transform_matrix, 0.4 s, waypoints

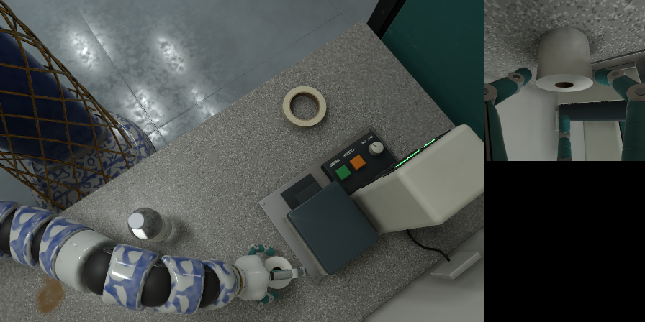R 796 400 71, 33 58 -74, -57 75 34, 89, tips 0 -55 147, 44 26 147, -44 25 147. Camera 715 348 939, -20 14 -97, 57 82 0
matrix: -0.753 -0.572 0.325 0.796 -0.316 0.748 0.584 0.400 -0.577 0.337 -0.744 0.071; gripper: 0.089; thumb: 0.000 -0.055 0.147; index: 0.044 0.026 0.147; middle: -0.044 0.025 0.147

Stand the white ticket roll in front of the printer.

matrix: -0.753 -0.572 0.326 0.799 -0.316 0.748 0.584 0.406 -0.577 0.337 -0.744 0.061; gripper: 0.095; thumb: 0.000 -0.056 0.147; index: 0.048 0.028 0.147; middle: -0.048 0.028 0.146
